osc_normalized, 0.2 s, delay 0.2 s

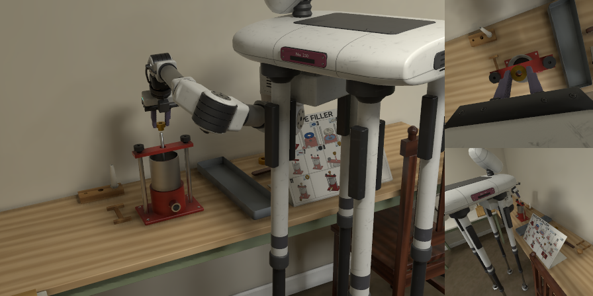R 586 207 324, 35 -14 -93, -37 -93 0, 31. Base. Camera -789 1124 894, 70 -60 -38, -66 -75 -5

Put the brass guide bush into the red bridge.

[0.000, 0.007, -0.031, 0.000, 0.000, 0.007, 0.64, 0.000, 0.000, 0.000]
